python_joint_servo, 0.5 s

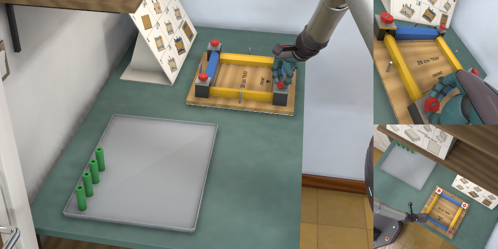R joints 42 44 -25 100 92 15 -82, 354 -481 894, 1 0 -100, 52 -86 0, 22, tips 13 29 124, 24 66 125, 6 66 125, -10 41 57, -22 41 51. Torso joints 698. Base. Camera 401 1027 1755, 14 -81 -57, -99 -17 0
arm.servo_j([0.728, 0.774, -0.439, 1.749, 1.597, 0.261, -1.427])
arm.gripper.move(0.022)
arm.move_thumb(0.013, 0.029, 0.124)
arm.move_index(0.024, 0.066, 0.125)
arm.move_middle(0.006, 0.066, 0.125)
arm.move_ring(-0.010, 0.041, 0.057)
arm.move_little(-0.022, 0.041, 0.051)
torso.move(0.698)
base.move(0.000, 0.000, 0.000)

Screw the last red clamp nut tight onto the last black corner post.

arm.servo_j([0.199, 1.097, -1.057, 1.697, 1.146, 0.414, -0.068])
arm.gripper.move(0.007)
arm.move_thumb(0.021, 0.063, 0.109)
arm.move_index(0.021, 0.048, 0.119)
arm.move_middle(0.005, 0.050, 0.118)
arm.move_ring(-0.010, 0.043, 0.056)
arm.move_little(-0.022, 0.042, 0.051)
